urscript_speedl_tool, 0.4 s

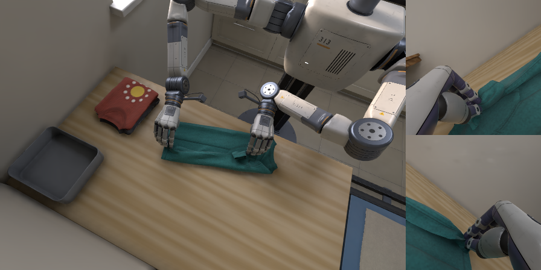R -74 712 327, -11 77 -63, -14 -64 -76, 0, tips 15 40 125, 23 50 126, 4 50 125, -13 47 122, -28 49 110. L 220 702 305, -17 82 -55, 24 58 78, 0, tips 14 -38 125, 19 -52 126, 3 -49 127, -13 -47 122, -28 -49 109. Base. Camera 1551, 6 89 46, 100 -7 0

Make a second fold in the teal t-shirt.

speedl(in_tool([-0.001, -0.005, 0.000, -0.03, 0.00, 0.00]), a=5) # right
rq_move(255) # right
set_thumb([0.000, 0.000, 0.000]) # right
set_index([0.000, 0.000, 0.000]) # right
set_middle([0.000, 0.000, 0.000]) # right
set_ring([0.000, 0.000, 0.000]) # right
set_little([0.000, 0.000, 0.000]) # right
speedl(in_tool([0.001, 0.011, 0.002, 0.02, 0.00, 0.00]), a=5) # left
rq_move(254) # left
set_thumb([0.000, 0.000, 0.000]) # left
set_index([0.000, 0.000, 0.000]) # left
set_middle([0.000, 0.000, 0.000]) # left
set_ring([0.000, 0.000, 0.000]) # left
set_little([0.000, 0.000, 0.000]) # left
set_base([0.000, 0.000, 0.000])
